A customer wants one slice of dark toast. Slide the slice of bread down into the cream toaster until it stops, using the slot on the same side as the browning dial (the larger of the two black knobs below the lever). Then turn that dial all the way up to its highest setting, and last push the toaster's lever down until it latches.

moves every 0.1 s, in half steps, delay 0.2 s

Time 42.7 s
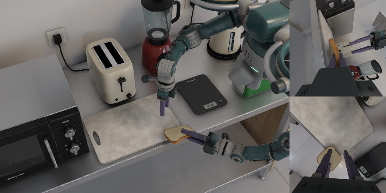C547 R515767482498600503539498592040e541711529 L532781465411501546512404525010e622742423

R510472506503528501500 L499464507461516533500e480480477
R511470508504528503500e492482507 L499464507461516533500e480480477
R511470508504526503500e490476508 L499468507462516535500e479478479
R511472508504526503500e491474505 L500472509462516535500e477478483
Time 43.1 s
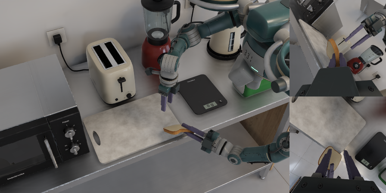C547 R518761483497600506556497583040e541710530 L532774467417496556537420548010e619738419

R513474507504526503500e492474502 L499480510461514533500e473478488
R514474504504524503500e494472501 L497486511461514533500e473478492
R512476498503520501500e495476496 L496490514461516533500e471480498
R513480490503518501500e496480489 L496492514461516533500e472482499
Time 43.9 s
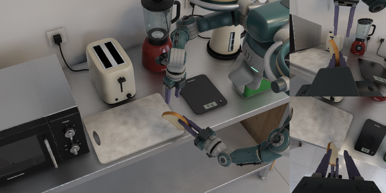C547 R523752482496599511577496563040e538701530 L531767471434497575574481564010e609730415

Re500492491 L499500503490506510500
R501500497
hold
hold
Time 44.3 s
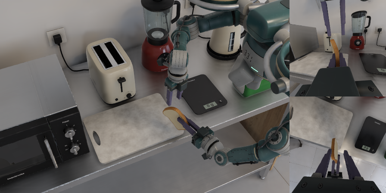C547 R524751480496599511578496562040e538699527 L531767472438500579578497562010e606729415

hold
hold
hold
R496506497498496497500
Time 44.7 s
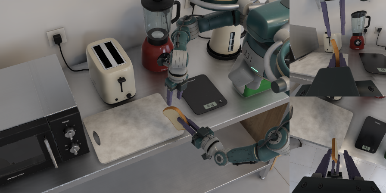C547 R524751480496599511578496562040e538699527 L531767472438500579578497562010e606729415

R491514496497490490500
R485522494496482484500
R483528494495478482500
R484532495495478482500
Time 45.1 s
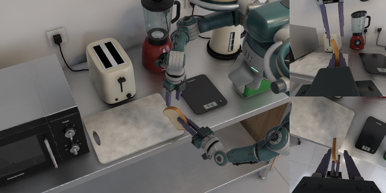C547 R523753479501600509575493566040e538699527 L531767472438500578578496562010e606729415

R487534498497482486500
R493538499498488492500
R498538501
R503532501
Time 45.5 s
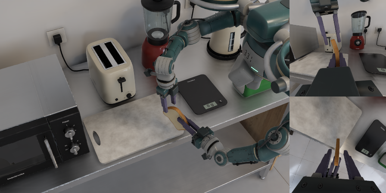C547 R520760478511599507564487576040e539701524 L531767472438500578578496562010e606729415

R503522501
hold
hold
hold
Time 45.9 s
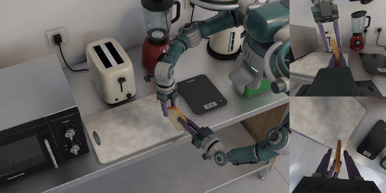C547 R521766478511599507563487577040e540704523 L531767472438500578578496562010e606729415

R500500500499500498470
hold
R500500500500500500500
hold
hold
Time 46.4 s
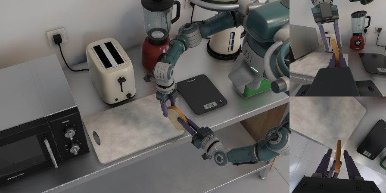C547 R521766479512599507563487577040e540704523 L531767472438500578578496562010e606729415

hold
hold
hold
R500500500500500500497
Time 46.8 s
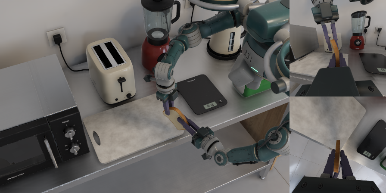C547 R521766479511599507563487577013e540704523 L531767472438500578578496562010e606729415

hold
hold
hold
R500500500500500500503
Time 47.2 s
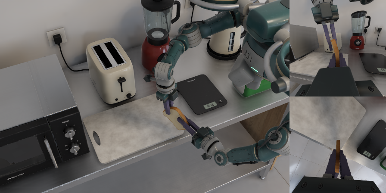C547 R521766479511599507563487577011e540704523 L531767472438500578578496562010e606729415

hold
hold
hold
hold
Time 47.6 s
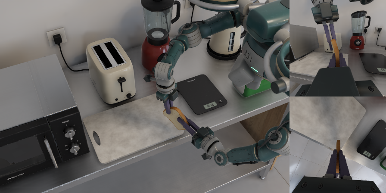C547 R521766479511599507563487577009e540704523 L531767472438500578578496562010e606729415

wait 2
L500498500500500500531
hold
L500500500
hold
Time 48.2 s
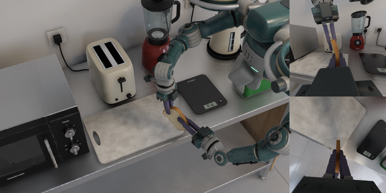C547 R521766479511599507563487577010e540704523 L531767472438500579578496562010e606729415

hold
hold
hold
hold
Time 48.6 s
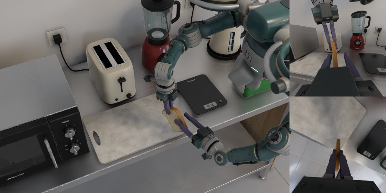C547 R521766479511599507563487577010e540704523 L531767472438500578578496562041e606729415

hold
hold
hold
L502500499
